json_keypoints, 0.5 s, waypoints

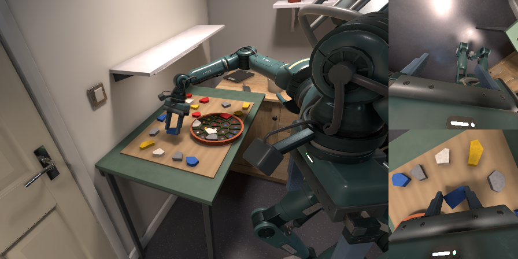R 524 -370 69, 31 34 -89, 75 -66 1, 52. L 284 306 347, 0 0 -100, 0 -100 0, 110. Base. Camera 423 489 626, 1 -83 -55, -99 6 -10
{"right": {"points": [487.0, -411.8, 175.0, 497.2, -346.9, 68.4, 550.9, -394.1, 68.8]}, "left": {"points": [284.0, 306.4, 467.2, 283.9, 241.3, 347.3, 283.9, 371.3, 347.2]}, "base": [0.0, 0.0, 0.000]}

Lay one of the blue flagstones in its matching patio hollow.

{"right": {"points": [289.0, -427.2, 182.3, 296.2, -363.0, 76.0, 348.4, -402.4, 75.9]}, "left": {"points": [283.7, 306.3, 467.3, 283.7, 241.2, 347.4, 283.7, 371.2, 347.3]}}
